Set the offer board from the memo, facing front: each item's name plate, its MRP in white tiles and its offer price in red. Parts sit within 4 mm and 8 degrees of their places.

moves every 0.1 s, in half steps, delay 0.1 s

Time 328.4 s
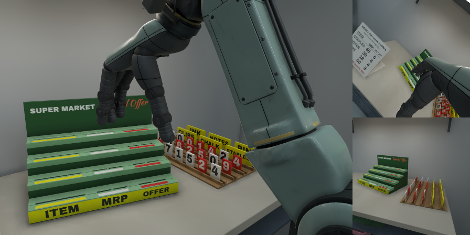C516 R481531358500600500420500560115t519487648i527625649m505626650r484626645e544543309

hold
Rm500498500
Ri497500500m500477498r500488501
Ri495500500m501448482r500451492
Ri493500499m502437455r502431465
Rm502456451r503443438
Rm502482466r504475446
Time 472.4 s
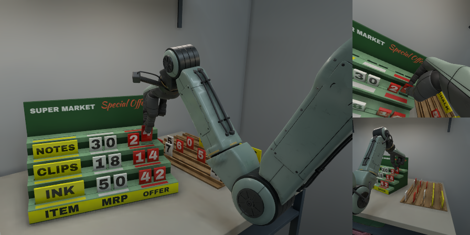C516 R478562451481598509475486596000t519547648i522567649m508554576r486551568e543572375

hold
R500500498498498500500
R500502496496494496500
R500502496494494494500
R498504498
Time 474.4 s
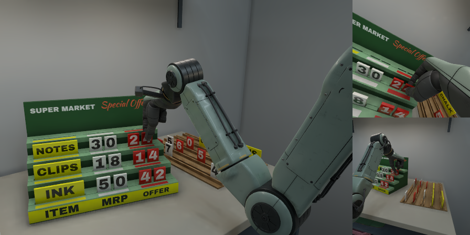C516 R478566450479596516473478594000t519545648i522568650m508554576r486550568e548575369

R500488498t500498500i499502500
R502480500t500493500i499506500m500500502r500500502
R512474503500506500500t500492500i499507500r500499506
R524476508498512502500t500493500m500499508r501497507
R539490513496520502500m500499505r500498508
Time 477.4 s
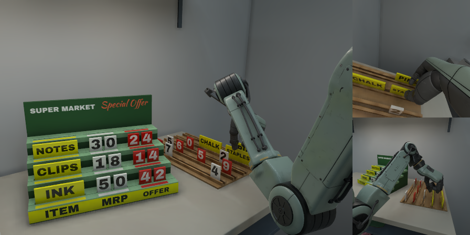C516 R554583473492596525586495550009t519537649i521577650m508552589r486549579e562577373

R500520500t500506500i500496500
R500516500t500506500i501494500
R500512500t500505500i501494500
R500508500t500506500i501494500
R500504500t500505500i501493500
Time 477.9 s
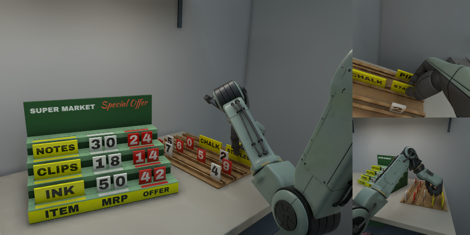C516 R554587473492596525586494550000t519546649i522569651m508552589r486549579e563578371

Rt500504498i500495498
Rt501509496i502489496m500500497r500500498
Rt502515494i503485494m500500496r500500496
R500496500t502516494i503485494m500500496
R498482500500498500500i502484494m500500496r500500497
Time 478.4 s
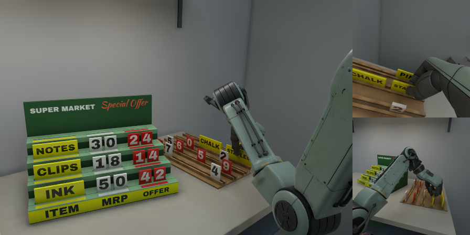C516 R554588473492597525586494550000t520548649i523567651m508553586r486549577e563578370

R492464497500496500500m500500496r500500497
R472444492502490498500m500500496r500500497
R453430485502484496500m500500496r500501497
R435432477502478496500m500500496r500501497
R422440474502474496500
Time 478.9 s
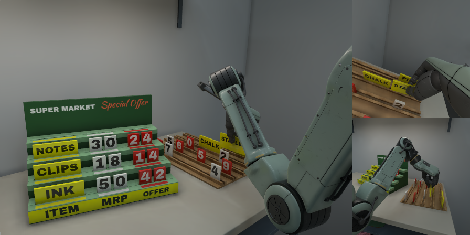C516 R544572470491596526579491560000t519548648i522567650m508553579r486550571e558576374

R416446472504472496500m500501497r500501497
R412450470504472498500
R410454470502472498500
R410458470502472498500r500501499
R410462470504472498500
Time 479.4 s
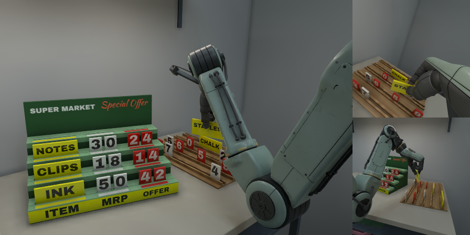C516 R522560462488596526562487577000t519548648i522567650m508554576r486551568e550574375

R408464469502472498500
R404470471502472500500
R402474473502472500500
R402480473502474500500
R402482475502474500500
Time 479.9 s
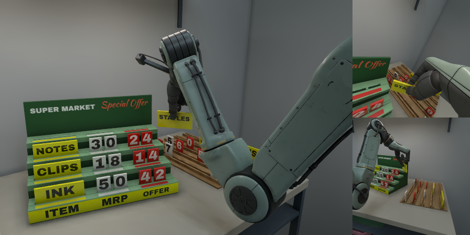C516 R495551454483595525540483590000t519548648i522567650m508554576r486551568e539570375

R399488477502474498500
R399492479502476498500
R399494479502476500500
R399498479502474500500
R397500479502474500500
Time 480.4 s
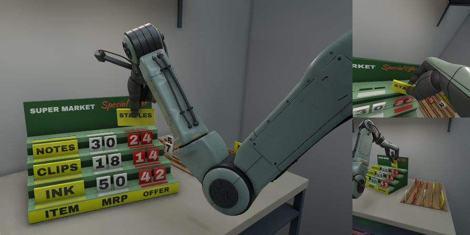C516 R467548447480595523517480597000t519548648i522567650m508554576r486551568e527565374

R397500481502476500500
R399500481502476500500
R399500481502476500500
R397500481502476500500
R399500481502476500500
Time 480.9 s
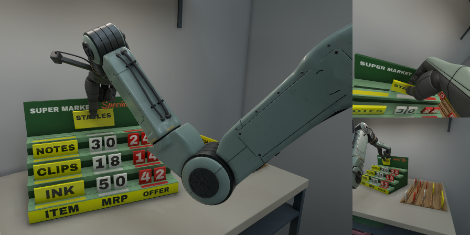C516 R438549441477595519494479598000t519548648i522567650m508554576r486551568e516559373

R403504481502478500500
R413510482502480502500
R439518488502484502500
R466522496502490502500
R486516499
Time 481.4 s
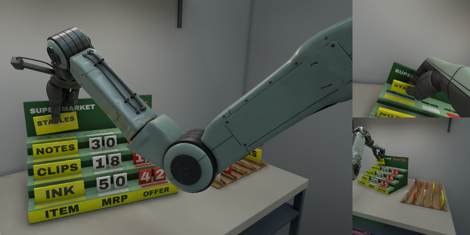C516 R415551436475595517476477594000t519548648i522567650m508554576r486551568e508552372

hold
hold
hold
R502502500
R504506498502500502500
R502508498
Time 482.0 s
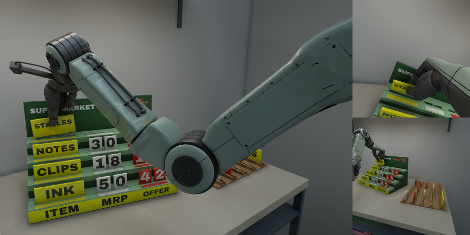C516 R414553436473595517476477594000t519548648i522567650m508554576r486551568e508553372

R500508500
R498508500498500500500
R496508500
R496506500
R498508500502500500500
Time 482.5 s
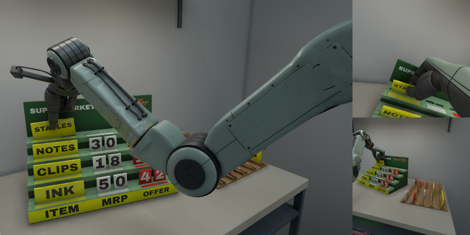C516 R414556436473595516476477594000t519548648i522567650m508554576r486551568e509554371

R502510500504500502500
R504510502506500502500
R504508502506500502500t503515495
R504506502
hold
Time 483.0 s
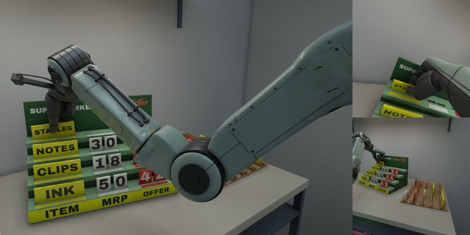C516 R414558436471594520476473593000t519548648i522567650m508554576r486551568e511557370

hold
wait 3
R500502502
hold
hold
R502500498514500505500t502513496i502485495
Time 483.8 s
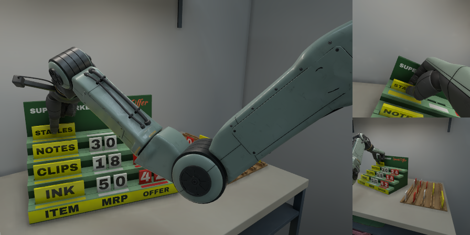C516 R415558436471594520476473593000t520548648i522567650m508554576r486551568e512557370

R502500496525500510500t501506498i501493498
R504502494527500512500t500499500i500500499
R502502496527500514500i500500499
R502500498519500509500i500501500
R502496498510500505500t500500499
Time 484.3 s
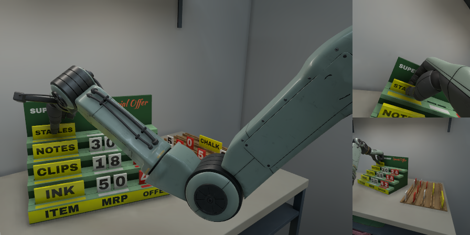C516 R415558436463584539480452585000t519545649i521569650m508554576r486551568e519564364

R500488500504500502500t500499500i500501500
R502480500t500494500i499504499m500500502r500499502
R516472499498504500500t500490500i499509499m500501505r500498506
R536472499496510500500i499507500m500499505r500499506
R562484498494516500500t500496500m500499508r500499507
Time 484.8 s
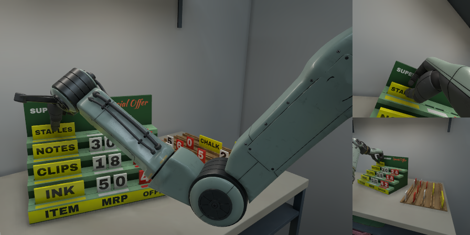C516 R416554436462583541481450584005t519540649i521574650m508554579r486550570e519564364

R584498498490522501500i500499500m500500505r500499506
R596508499488526501500i500499500m500501504
R600516501488528501500m500500503
R600520503488530501500r500500501
R600522503488530503500
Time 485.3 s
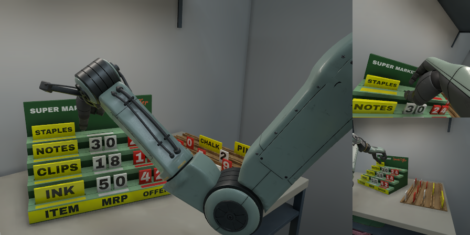C516 R439554436469586541500457590011t519536649i521577650m508553587r486549579e527569362

R600524505488530503500m500500502
R600526505488530503500
R600528507488530505500
R600528507488530505500
R600530507488530505500
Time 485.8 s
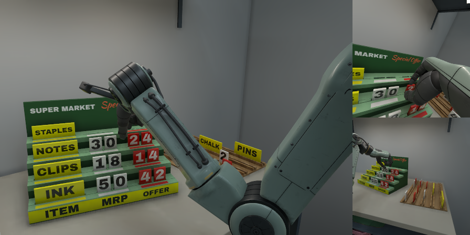C516 R467560437475589538527469591010t519536649i521577650m508553589r486549579e538574360

R600530507490530505500
R600532509489530507500
R600532509489530507500
R600530509491530507500
R598528507491530509500
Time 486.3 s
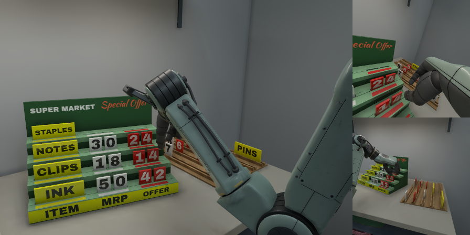C516 R495568439478591535554481582010t519536649i521577650m508553589r486549579e551578358

R600526505491532509500
R600522505493534510500
R592524505493532510500
R582528504493530508500
R556532502496522504500
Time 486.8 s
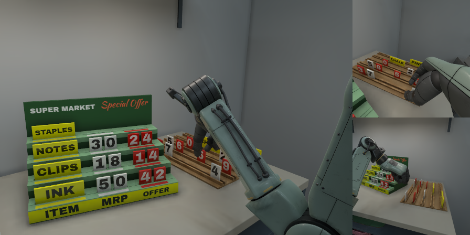C516 R522575441479591535577493564010t519536649i521577650m508553589r486549579e563581354

R530530500498512502500
R512518501
hold
hold
hold
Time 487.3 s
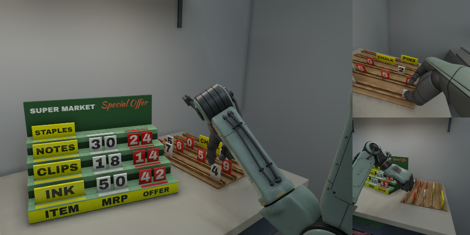C516 R530581441480592535583497555010t519536649i521577650m508553590r486549579e568581351

hold
R500510500t500502500i500498500
R500520498498500500500t500505500i501494500
R500522498
R500520500t500504500i501494500
R500518500t500504500i500494500
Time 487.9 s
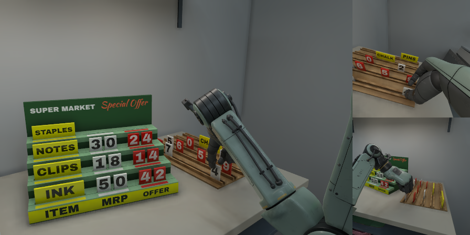C516 R530585441481592534583497555004t519539649i521572650m508553590r486549579e569581349

R500514500t500504500i500494500
R500508500t500504500i501494500
Rt500504500i501495500
Rt500503499i501495498
Rt501508497i502490496m500499497r500500498
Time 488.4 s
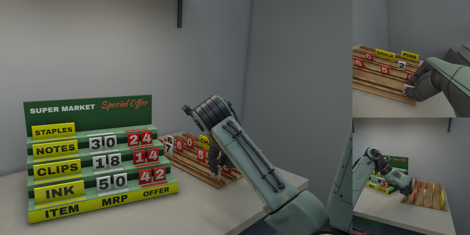C516 R530588441480592534583497555000t520544649i522565651m508553590r486549579e570581348

Rt501515494i502487494m500499496r500500496
R498498500t502519494
R494484500500498500500t502520494i502487495m500500496r500500497
R486468501500494500500t502517495i503484495m500500496r500500497
R464456501502484498500t502515496i503482494m500500496r500500497
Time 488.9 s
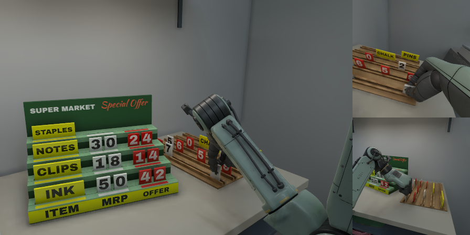C516 R529585441480592534582497556000t519546648i522565651m508552584r486549575e568581350

R440450504502476498500i503481493m500500496r500501497
R425448505504470498500t503515495m500500496r500501497
R419450504504466496500
R419448504504464498500i502484493m500501497r500501497
R419446504504464498500
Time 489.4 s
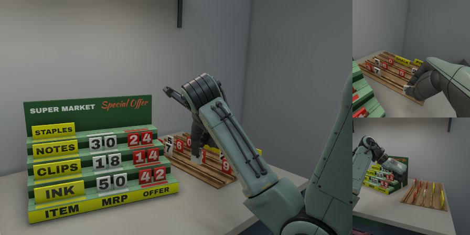C516 R513573441475592531567493573000t519545649i523564651m508552578r486550571e560580356

R418446502504464498500
R416448500504464500500i503483494m500501499r500501499
R414450500506464500500
R414452500506466500500
R414458502504466502500
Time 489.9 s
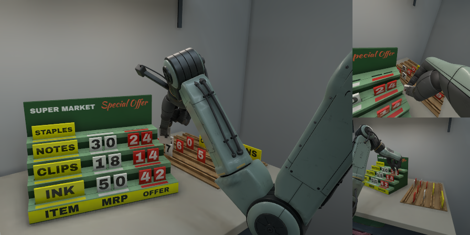C516 R489558442467591525539488592000t519546649i522565651m508554576r486551568e546576364

R410466504504464502500
R407474507506464502500
R405480511506464502500
R403488513506466502500
R405494517506466502500
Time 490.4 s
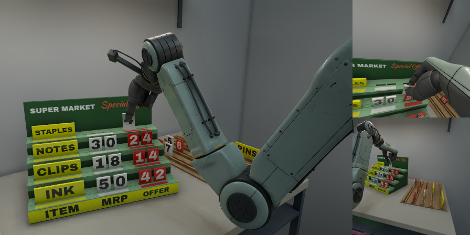C516 R463549443460590517506484599000t519546649i522565651m508554576r486551568e534570371

R408504520504468504500
R418514518504470504500t504515495
R443522512504480504500
R472528506502490504500
R490520503
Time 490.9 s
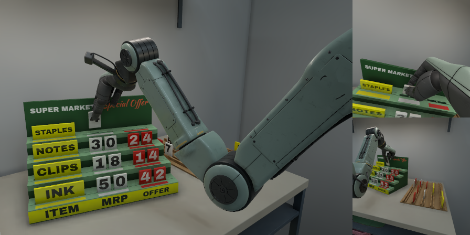C516 R440551446456589509479480596000t519546649i522565651m508554576r486551568e528565377

hold
hold
hold
hold
R500504500496502498500
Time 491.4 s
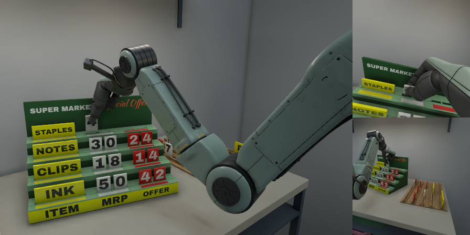C516 R438554447454589508478480595000t519546649i522565651m508554576r486551568e529566376

R500508500492506495500
R500510502
R500510502
R500510500
R500510500504500500500t505516495
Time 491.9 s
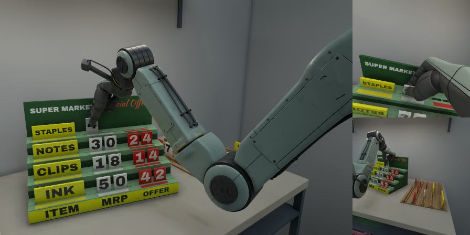C516 R438556447456590506480484597000t519546649i522565651m508554576r486551568e528565377

R500510502506500502500
R500512502506500502500
R500508502504500502500
hold
hold
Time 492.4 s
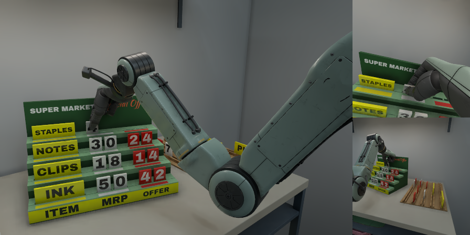C516 R438558447455589510480480596000t520546649i522565651m508554576r486551568e531567375

R500500498512500505500t503513496i502485495
R502502496523500510500t502505498i501494498
R502502494527500512500t500499500i501500500
R502502496527500514500i500501500
R502500496519500509500t500499500
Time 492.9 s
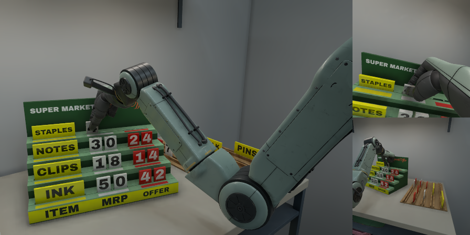C516 R438558447450584521481466592000t520545649i522566651m508554576r486551568e536571369

R500496498512500505500i499500499
R500488500t500498500i500501499
R504480500t501495500i500506499m500500502r500499502
R516470503498506500500t500491500i499511499m500498505r500498506
R532468506494514500500t500492500m500499509r500497508
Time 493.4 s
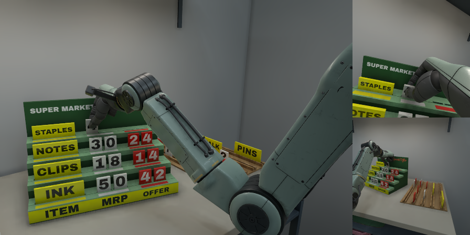C516 R439556447446579530483456588001t519541649i522569650m508554576r486551568e539573367

R555476512490522497500t500496500i499504500m500500506r500498508
R575488517488528495500t500501500m500500503
R583498522486532495500t500501500m499500503r500500503
R583504524484534495500
R580506528484534497500m500500503r500500501
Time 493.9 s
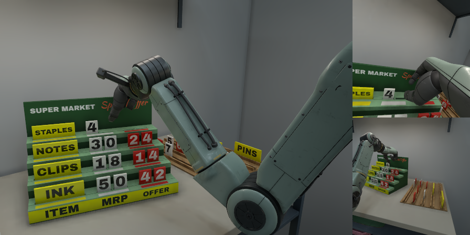C516 R455551451454583533502464593011t519535649i521577650m508553585r486548578e539573368

R576506529484534497500m500500503
R572510535484534499500
R567512541484534499500m500500502
R561516546484534499500
R553520550484534501500
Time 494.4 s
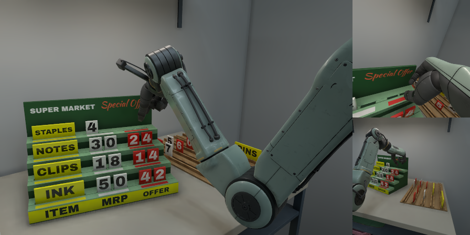C516 R476553460466588533532478592010t519535649i521577650m508552589r486548579e538571373

R546526557484534503500
R541528565486532505500
R535534573488532505500
R529542578488534505500
R522546582487534507500
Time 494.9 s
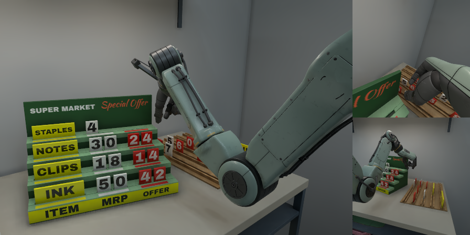C516 R489561477472591529560493580010t519535649i521577650m508552590r486548579e536566384

R518550584489532509500
R516554579491530509500
R515558569491526507500
R511552545496518506500
R505540520500510502500
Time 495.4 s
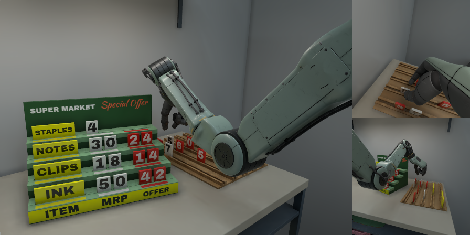C516 R495577500473593527582507557010t519535649i521577650m508552590r486548579e534556399

R500522506
hold
hold
hold
hold
hold
